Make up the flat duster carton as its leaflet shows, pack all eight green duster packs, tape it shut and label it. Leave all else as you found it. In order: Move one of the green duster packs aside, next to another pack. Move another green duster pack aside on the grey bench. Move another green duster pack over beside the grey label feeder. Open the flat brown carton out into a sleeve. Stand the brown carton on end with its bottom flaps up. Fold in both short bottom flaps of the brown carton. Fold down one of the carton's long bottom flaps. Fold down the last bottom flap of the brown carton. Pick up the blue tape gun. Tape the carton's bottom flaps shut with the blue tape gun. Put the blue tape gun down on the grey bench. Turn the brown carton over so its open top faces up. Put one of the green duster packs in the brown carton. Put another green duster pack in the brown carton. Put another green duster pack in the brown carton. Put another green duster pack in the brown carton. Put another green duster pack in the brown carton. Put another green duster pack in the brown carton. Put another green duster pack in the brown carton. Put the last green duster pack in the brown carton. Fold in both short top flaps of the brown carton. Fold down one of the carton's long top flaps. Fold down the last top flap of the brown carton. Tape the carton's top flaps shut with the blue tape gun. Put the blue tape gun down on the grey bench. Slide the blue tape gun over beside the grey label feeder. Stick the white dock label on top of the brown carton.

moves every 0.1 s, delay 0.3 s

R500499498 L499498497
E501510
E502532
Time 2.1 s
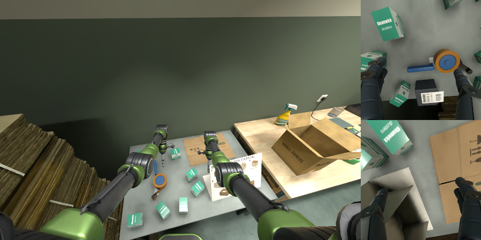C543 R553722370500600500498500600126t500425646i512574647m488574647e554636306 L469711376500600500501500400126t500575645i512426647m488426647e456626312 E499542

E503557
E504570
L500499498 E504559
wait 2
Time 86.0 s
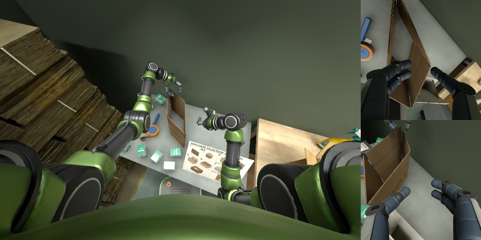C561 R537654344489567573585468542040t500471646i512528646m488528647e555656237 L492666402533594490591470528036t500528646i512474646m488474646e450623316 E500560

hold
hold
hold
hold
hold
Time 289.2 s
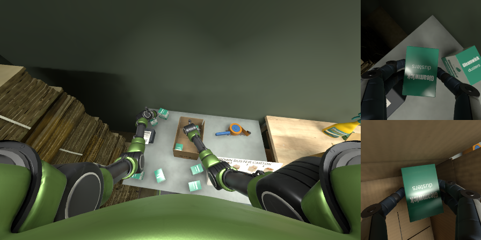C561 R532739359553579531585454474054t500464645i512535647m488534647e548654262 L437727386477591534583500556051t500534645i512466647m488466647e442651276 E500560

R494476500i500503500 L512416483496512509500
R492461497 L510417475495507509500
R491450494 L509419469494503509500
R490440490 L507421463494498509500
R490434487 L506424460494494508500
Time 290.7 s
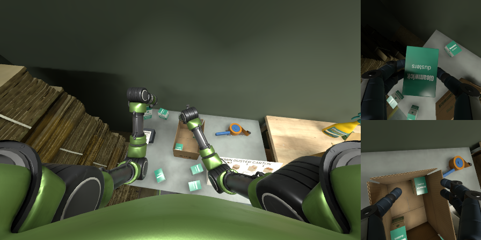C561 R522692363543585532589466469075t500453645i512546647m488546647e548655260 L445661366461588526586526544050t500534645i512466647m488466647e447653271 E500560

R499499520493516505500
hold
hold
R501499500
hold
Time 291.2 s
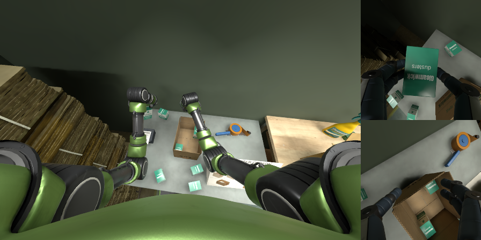C561 R522691376538592509578474442076t500453645i512546647m488546647e543648279 L445661365461588525586526544050t500534645i512466647m488466647e447653270 E500560

hold
B500500499
R500499499 B498501493
B495504482
B491507468
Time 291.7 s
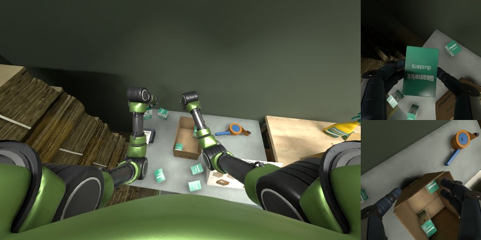C561 R522691377537593507576474441076t500453645i512546647m488546647e542648281 L445661365461588525586526544050t500534645i512466647m488466647e447653270 E500560

B487510456
B484512445
B481514436
R500499499500501500500 B480515429
B479516425
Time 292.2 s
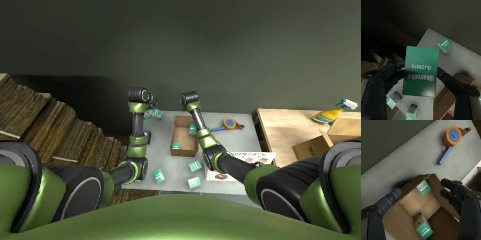C561 R522691376537593507576474441076t500453645i512546647m488546647e542648282 L445661365461588525586526544050t500534645i512466647m488466647e446653269 E500560

B479517423
B479517424
B480517427
B481515433
B483513440
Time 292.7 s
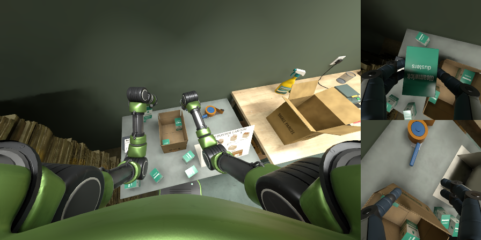C561 R522691377537593507576474440076t500453645i512546647m488546647e541647284 L445661365461588525586526544050t500534645i512466647m488466647e446653270 E500560

B486510450
B489508461
B492506473
B496503487
hold
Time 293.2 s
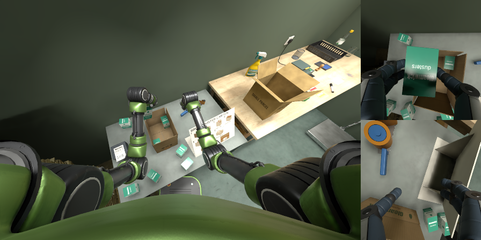C561 R522691378537593507576474440076t500453645i512546647m488546647e542647284 L445661366461588525586526544050t500534645i512466647m488466647e447653271 E500560

hold
hold
hold
hold
hold
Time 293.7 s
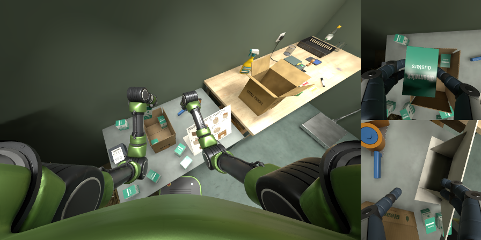C561 R522691377537593507576474440076t500453645i512546647m488546647e542647281 L445661366461588525586526544050t500534645i512466647m488466647e447653270 E500560

hold
hold
hold
R501500499 L501500499
R501505499e500505501 L501505498e500506501
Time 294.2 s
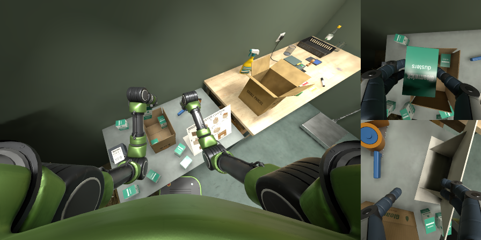C561 R522691377537593507576474440076t500453645i512546647m488546647e542647282 L445661365461588525586526544050t500534645i512466647m488466647e447653270 E500560

R500514498e500514501 L501513498e500514501
R500524498e500522501 L500523498e500522501
R500531499e500526501 L500531499e500527499
R500532499e500528501 L500532499e500528499
R500531499e500528501 L500531499e500529500
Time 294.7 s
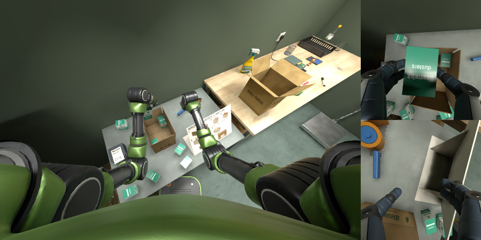C561 R522691377537593507576474440076t500453645i512546647m488546647e542647281 L445661365461588525586526544050t500534645i512466647m488466647e447653270 E500560

R501528499e500528501 L501528499e500529501
R501526499e500528502 L501526499e500528502
R501521499e500527502 L501521499e500527505
R500513499e499519502 Le500519505
R500506499
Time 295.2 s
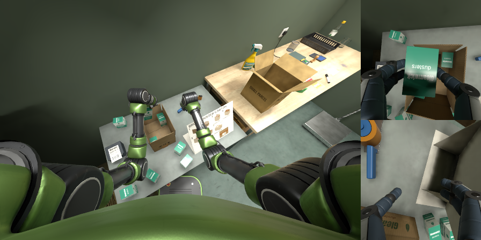C561 R522693377537593507576474440076t500453645i512546647m488546647e542648281 L445663365461588525586526544050t500534645i512466647m488466647e447653269 E500560

hold
hold
hold
R502485507504490495500 L501500498
R502468512507480490500 L502500499
R491451500510473488500 L503499499500500501500
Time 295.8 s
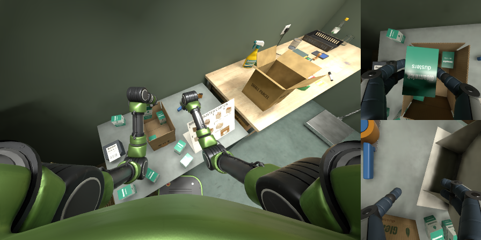C561 R522691377537593507576474440076t500453645i512546647m488546647e542647281 L445661365461588525586526544050t500534645i512466647m488466647e447653270 E500560

R479442478509473489500 L504499499
R470444453508477492500 L504499499
R468449435505483496500 L504499498
R471459423502489500500
R476466416500494503500
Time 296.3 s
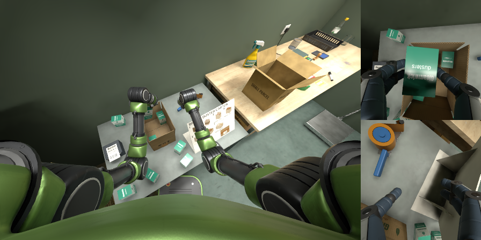C561 R518677376543586527586469459076t500453645i512546647m488546647e541648279 L446661365460588525586526544050t500534645i512466647m488466647e447653270 E500560

R482474412498497505500
R487481409496500507500 L501499500
R491491408493504509500
R493503409490507510500
R492524420485511511500
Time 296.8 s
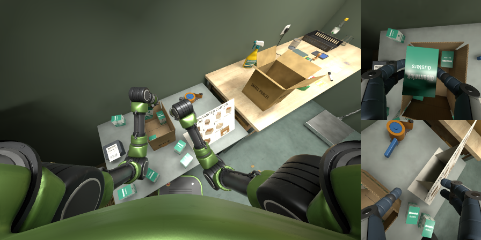C561 R508662347538586535591472471076t500453645i512546647m488546647e543654263 L446661366460588525586526544050t500534645i512466647m488466647e447653271 E500560

R489546436482515511500
R485566461481518510500
R484579484482518508500
R486587503483518507500
R491588512485517505500
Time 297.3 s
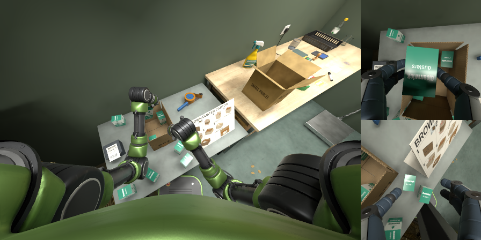C561 R503669316529594517591479464076t500453645i512546647m488546647e553657247 L446661366460588525586526544050t500534645i512466647m488466647e447653271 E500560

R496580515488515505500
R500566513491512504500
R501543509495508503500
R502523504
R501509501
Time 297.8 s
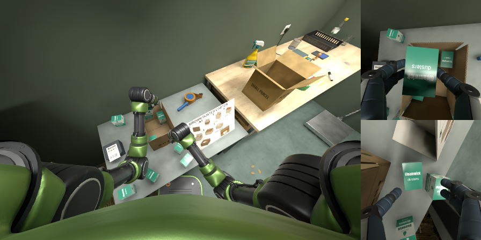C561 R499701317522597491582476449076t500453645i512546647m488546647e554657245 L446661366460588525586526544050t500534645i512466647m488466647e447653271 E500560

hold
hold
hold
L497520501
R500502499 L494541504
